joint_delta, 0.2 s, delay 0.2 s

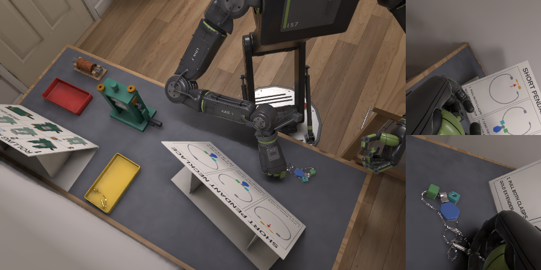R joints 35 42 -55 116 24 -74 52, 460 -145 848, 1 1 -100, 99 15 1, 0, tips 15 37 106, 19 54 109, 7 45 63, -10 43 56, -22 42 51. L joints 33 37 -31 105 82 -46 77, 514 49 1051, -8 -99 -6, -91 5 42, 7, tips 18 -31 106, 18 -63 108, 7 -43 74, -10 -40 66, -21 -39 59. Torso joints 446. Base. Camera 778 -302 1871, -43 -7 -90, 10 99 -12

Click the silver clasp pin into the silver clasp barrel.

R503498500499503495498501t505519488i504481486m500500501r500500501l501499501 L500500500501500500501499t500500500i500500500m500500500r500499500l501500500
